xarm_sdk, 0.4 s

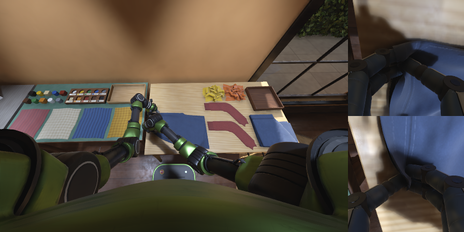R 425 169 821, 7 -8 -99, 1 -100 9, 0, tips 0 -7 141, 12 7 143, -12 8 143. L 570 168 819, 0 -5 -100, 1 -100 5, 0, tips 0 3 140, 12 -9 144, -12 -8 144. Base. Head 0 62. Camera 98 2 1694, 47 0 -88, 0 -100 0
right.set_servo_cartesian([425.4, 168.9, 821.1, 175.1, -4.2, 0.8])
right.set_gripper_position(0)
right.move_thumb(0.0, -6.6, 140.7)
right.move_index(11.5, 7.3, 143.1)
right.move_middle(-11.5, 7.6, 143.1)
left.set_servo_cartesian([570.2, 168.1, 818.9, 176.9, 0.0, 0.5])
left.set_gripper_position(0)
left.move_thumb(0.0, 3.2, 139.9)
left.move_index(11.5, -8.9, 144.3)
left.move_middle(-11.5, -8.2, 144.4)
base.move(0.0, 0.0, 0.0)
head.move(-0.1, 62.0)

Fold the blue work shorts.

right.set_servo_cartesian([425.6, 160.8, 864.4, 179.4, -5.2, 0.5])
right.move_thumb(0.0, 13.9, 127.8)
right.move_index(11.5, -9.6, 134.7)
right.move_middle(-11.5, -9.0, 134.8)
left.set_servo_cartesian([570.7, 159.7, 862.9, 179.7, -2.5, 0.4])
left.move_thumb(0.0, -15.6, 128.6)
left.move_index(11.5, 10.8, 134.5)
left.move_middle(-11.5, 10.7, 134.7)
base.move(0.1, 0.0, 0.0)
